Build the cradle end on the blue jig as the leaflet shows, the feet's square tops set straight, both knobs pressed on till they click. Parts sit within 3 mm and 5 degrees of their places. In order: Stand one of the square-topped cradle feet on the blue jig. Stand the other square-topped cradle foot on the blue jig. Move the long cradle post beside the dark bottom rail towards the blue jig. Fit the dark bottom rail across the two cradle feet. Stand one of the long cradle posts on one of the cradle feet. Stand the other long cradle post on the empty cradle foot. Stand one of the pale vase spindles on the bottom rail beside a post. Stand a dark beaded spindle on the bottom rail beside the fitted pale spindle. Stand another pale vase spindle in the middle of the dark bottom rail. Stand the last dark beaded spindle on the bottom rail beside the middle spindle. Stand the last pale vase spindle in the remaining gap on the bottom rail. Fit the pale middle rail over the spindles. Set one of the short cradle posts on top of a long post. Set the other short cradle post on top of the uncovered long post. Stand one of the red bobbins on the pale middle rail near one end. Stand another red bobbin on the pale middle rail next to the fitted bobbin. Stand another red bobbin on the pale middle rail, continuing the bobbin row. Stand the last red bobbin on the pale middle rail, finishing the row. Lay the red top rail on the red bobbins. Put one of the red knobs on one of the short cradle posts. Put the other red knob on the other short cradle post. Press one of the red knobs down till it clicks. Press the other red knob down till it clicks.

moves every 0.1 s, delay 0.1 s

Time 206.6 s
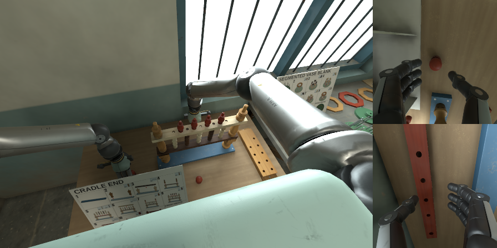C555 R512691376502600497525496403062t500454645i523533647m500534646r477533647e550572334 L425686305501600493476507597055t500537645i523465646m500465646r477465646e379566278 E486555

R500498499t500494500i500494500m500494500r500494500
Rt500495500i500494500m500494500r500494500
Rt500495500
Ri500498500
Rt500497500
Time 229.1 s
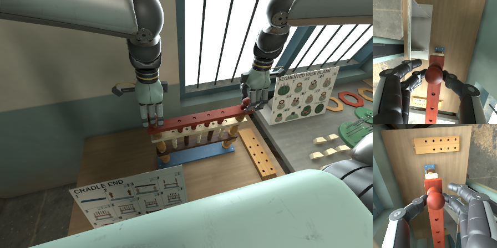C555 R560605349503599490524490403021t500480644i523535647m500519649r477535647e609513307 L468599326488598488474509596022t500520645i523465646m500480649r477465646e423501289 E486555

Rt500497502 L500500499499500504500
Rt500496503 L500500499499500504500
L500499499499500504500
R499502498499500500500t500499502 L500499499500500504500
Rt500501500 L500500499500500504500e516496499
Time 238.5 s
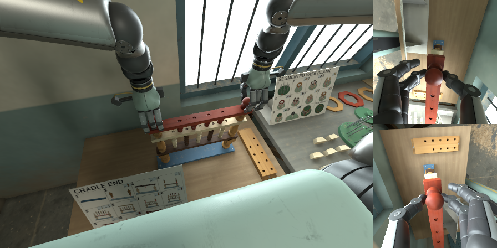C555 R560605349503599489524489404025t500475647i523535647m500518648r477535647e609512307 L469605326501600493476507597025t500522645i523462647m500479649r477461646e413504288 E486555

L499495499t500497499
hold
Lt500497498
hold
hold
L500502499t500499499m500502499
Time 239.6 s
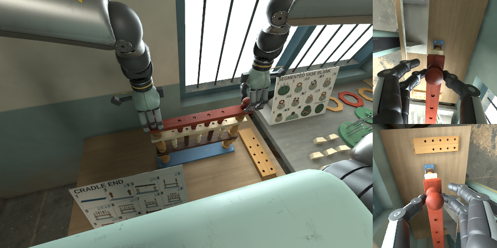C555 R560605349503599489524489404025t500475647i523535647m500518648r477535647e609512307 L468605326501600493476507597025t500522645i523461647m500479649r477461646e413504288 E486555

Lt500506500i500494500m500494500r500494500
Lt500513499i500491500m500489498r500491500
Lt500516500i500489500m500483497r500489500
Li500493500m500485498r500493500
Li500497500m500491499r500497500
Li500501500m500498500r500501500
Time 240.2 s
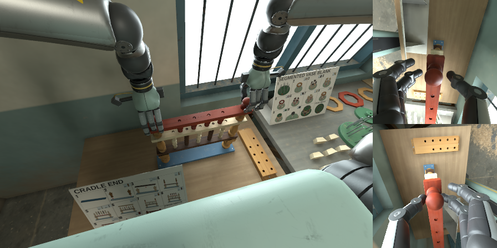C555 R560605349503599489524489404025t500475647i523535647m500518648r477535647e609512307 L468606326501600493476507597054t500536645i523450647m500464647r477450646e413504288 E486555

hold
Li500503500r500502500
Li500503500r500503500
Li500503500r500503500
Li500503500r500504500
Rt500503499m500496499 L499498499i500503500
Rt500501500m500499500 L499488498i500503500r500503500
R499500499t500499500m500501500 L498478497i500503500r500503500
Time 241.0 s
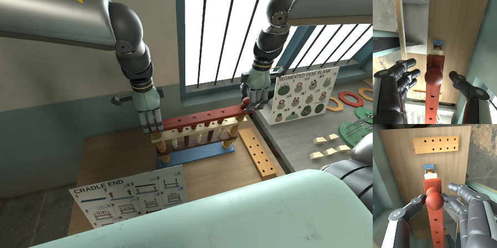C555 R560605349503599489524489404025t500475647i523535647m500518648r477535647e609512307 L468605326501600493476506597059t500539645i523454647m500462647r477454646e413504288 E486555

Ri500501500r500501500 L490473493i500503500r500503500
Rt500498500i500502500m500501500r500502500 L479473487501500500500i500504500r500504500
R499500498t500498500m500501500 L466483481e472488475
Rt500496500i500504500m500503500r500504500 L458494477502500500500i500504500r500504500
Rt500493499i500507500m500508499r500507500 L455499475502500501500
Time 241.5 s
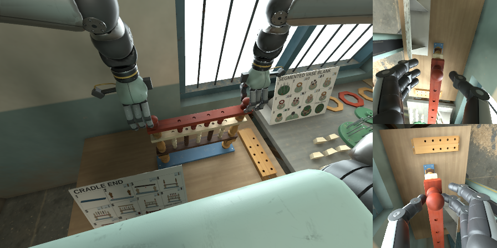C555 R560605349503599489524489404028t500473647i523536647m500519648r477536647e609512307 L460594322501600495476505597059t500539645i523459647m500462647r477459646e405497278 E486555

Rt500489499i500509500m500515498r500510500 L455500475502500501500r500503500
Rt500488499i500511500m500520498r500511500 L458500476502500501500
Rt500492499i500507500m500514499r500507500 L461499478502500501500r500501500e471503469
Ri500503499m500507500r500503500 L470499482502499501500e479502474
Ri500499499m500501500r500499499 L479499487e486503483
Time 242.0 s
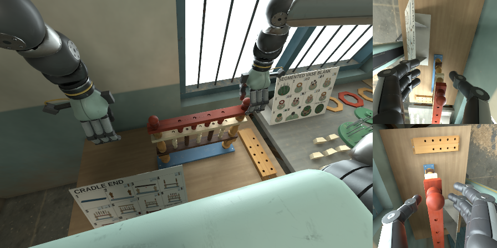C555 R560606349503599489524489404058t500462646i523547647m500537646r477548647e609513307 L438594309500600499476501597060t500539645i523461647m500462647r477462646e386498261 E486555

Ri500498499 L489500493
Ri500497500r500497500
Ri500497500r500497500
R500500499501500500500i500497500r500497500
R500505498504500500500i500497500r500497500
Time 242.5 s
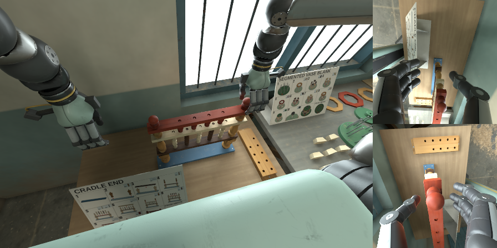C555 R560605349503599489524489404060t500460645i523545646m500539647r477546647e609513307 L432594306499600500475500597060t500539645i523461647m500462647r477462646e382499256 E486555

R499510497506500501500i500497500r500497500
R499513497507500502500i500497500r500497500
R500515498506500502500i500497500r500497500
R500519498504500501500i500497500r500497500
R500522499i500497500r500496500e503516506
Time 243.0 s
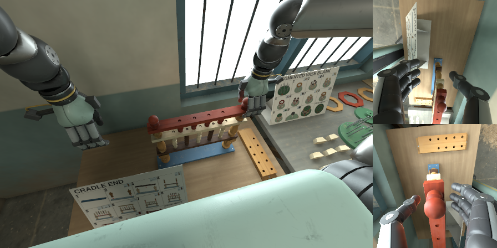C555 R560611349501600499524498403060t500460645i523541646m500539647r477542646e614517306 L432594306499600500475500597060t500539645i523461647m500462647r477462646e382499256 E486555

R500523499e502517508
R499521499e501516508
R499516498e501513506
R500512498e501511504
R501511498
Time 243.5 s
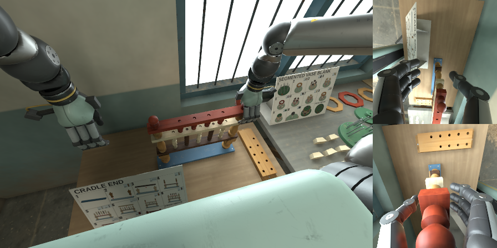C555 R560623349501600500524500403060t500460645i523539646m500539647r477538646e615525308 L432594306499600500475500597060t500539645i523461647m500462647r477462646e382499256 E486555

R501515498
R501515498499500500500
hold
hold
hold
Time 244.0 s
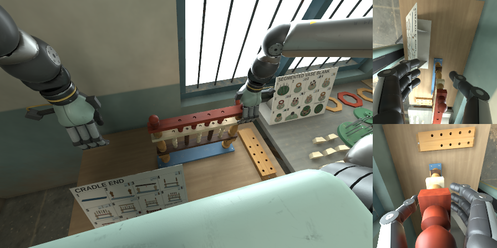C555 R560623350500600501524501403060t500460645i523539646m500539647r477538646e616527310 L432594307499600500475500597060t500539645i523461647m500462647r477462646e382500258 E486555

hold
hold
L501498501
L502498502
hold
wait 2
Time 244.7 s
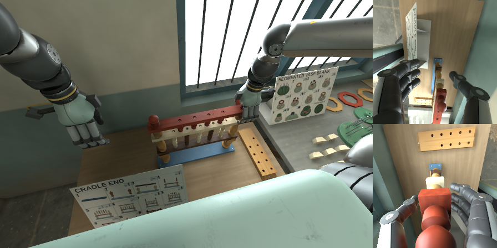C555 R560623350500600501524501403060t500460645i523539646m500539647r477538646e616527310 L432594307499600500475500597060t500539645i523461647m500462647r477462646e383499258 E486555

R502505497498500499500
R502495498497500499500
R501484500497500499500
R500474499498500499500
R499469498498500499500 L500499497
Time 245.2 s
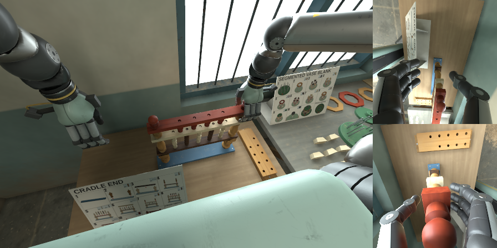C555 R560619349501600497524497403060t500460645i523539646m500539647r477538646e615525308 L432594307499600499475500597060t500539645i523461647m500462647r477462646e382499256 E486555

R499469497497500499500
R499474499e491485501
R500480501498500499500
R500489500
hold
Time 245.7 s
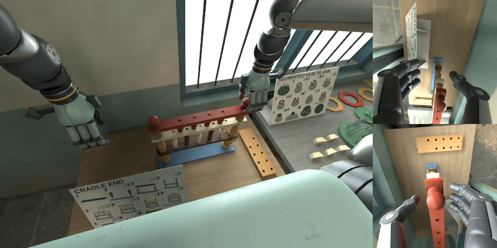C555 R560606349502600493524493403060t500460645i523539646m500539647r477538646e613518308 L433594307499600500475500597060t500539645i523461647m500462647r477462646e382499257 E486555

hold
R500499498
hold
hold
R500500499
hold
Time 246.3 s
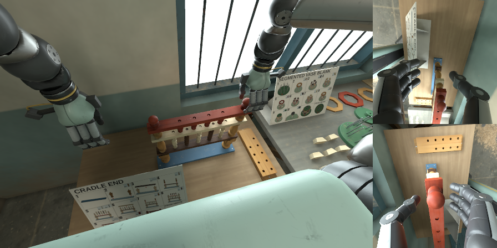C555 R560605349502600493524493403060t500460645i523539646m500539647r477538646e613518308 L433594307499600500475500597060t500539645i523461647m500462647r477462646e382499257 E486555

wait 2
Rt500511500m500494501
Rm500496502
R500499499t500511500
Rt500510499m500496501
Rt500510499m500495501
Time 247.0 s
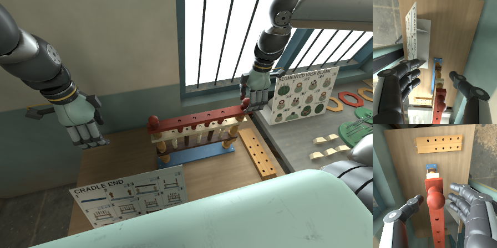C555 R560605349502600493524493403048t500469645i523539646m500535648r477538646e613518308 L433594307499600500475500597060t500539645i523461647m500462647r477462646e382499257 E486555

Rt500508500m500495501
Rt500505500m500495501
Rm500494500
Rm500493500
Rm500493499
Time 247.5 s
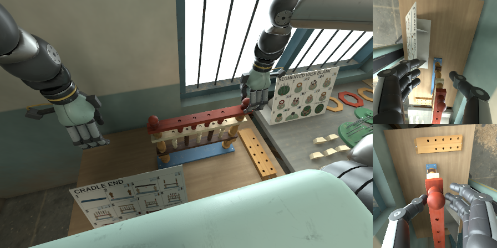C555 R560605349502600493524493403032t500478645i523539646m500528649r477538646e613518307 L433594307499600500475500597060t500539645i523461647m500462647r477462646e382499257 E486555

Rm500493499
Rm500493499
Rm500494499
R500498499m500494500
R500496499m500494500e497493499
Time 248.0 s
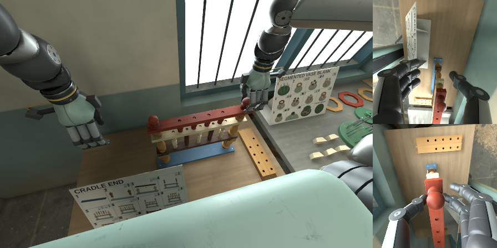C555 R560605349502600493524493403024t500478645i523539646m500520649r477538646e613518308 L433594307499600500475500597060t500539645i523461647m500462647r477462646e382499257 E486555

R499494499t500501500e496490498
R499494498t500502499e495491499
R500496498t500504499
Rt500505499
R500498499t500506498
